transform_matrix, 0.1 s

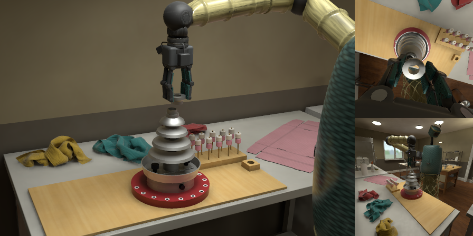R 667 -95 334, -2 0 -100, -48 -88 1, 48. Base. Camera -53 1019 715, 51 -79 -33, -84 -55 3
matrix: 0.876 -0.482 -0.016 0.667 -0.482 -0.876 -0.001 -0.095 -0.013 0.009 -1.000 0.334; gripper: 0.048
base: 0.000 0.000 0.000

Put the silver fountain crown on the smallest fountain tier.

matrix: 0.876 -0.482 -0.006 0.676 -0.482 -0.876 0.008 -0.086 -0.009 -0.004 -1.000 0.328; gripper: 0.040
